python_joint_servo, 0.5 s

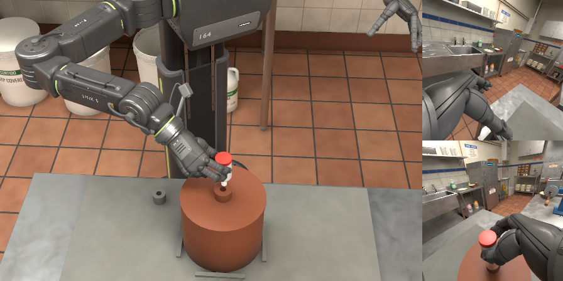R joints 91 71 -86 104 92 -40 59, 575 -241 265, 11 69 -71, 99 -16 -1, 26, tips 13 18 104, 20 56 105, 5 56 105, -8 36 47, -18 35 43. L joints 93 80 -67 134 66 -66 115, 486 228 366, 45 -65 -61, -81 -59 3, 81, tips 13 10 103, 18 -89 104, 3 -89 105, -11 -90 102, -24 -88 86. Torso joints 772. Base. Camera 1298 -608 1140, -64 31 -70, 44 90 -1
right.servo_j([1.590, 1.241, -1.495, 1.822, 1.605, -0.695, 1.022])
right.gripper.move(0.026)
right.move_thumb(0.013, 0.018, 0.104)
right.move_index(0.020, 0.056, 0.105)
right.move_middle(0.005, 0.056, 0.105)
right.move_ring(-0.008, 0.036, 0.047)
right.move_little(-0.018, 0.035, 0.043)
left.servo_j([1.625, 1.395, -1.166, 2.338, 1.159, -1.147, 2.012])
left.gripper.move(0.081)
left.move_thumb(0.013, 0.010, 0.103)
left.move_index(0.018, -0.089, 0.104)
left.move_middle(0.003, -0.089, 0.105)
left.move_ring(-0.011, -0.090, 0.102)
left.move_little(-0.024, -0.088, 0.086)
torso.move(0.772)
base.move(0.000, 0.000, 0.000)

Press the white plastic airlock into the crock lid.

right.servo_j([1.588, 1.239, -1.504, 1.830, 1.566, -0.689, 1.037])
right.gripper.move(0.011)
right.move_thumb(0.016, 0.041, 0.098)
right.move_index(0.018, 0.045, 0.102)
right.move_middle(0.004, 0.045, 0.101)
right.move_ring(-0.009, 0.036, 0.046)
right.move_little(-0.018, 0.036, 0.043)
left.servo_j([1.625, 1.394, -1.166, 2.337, 1.159, -1.146, 2.011])
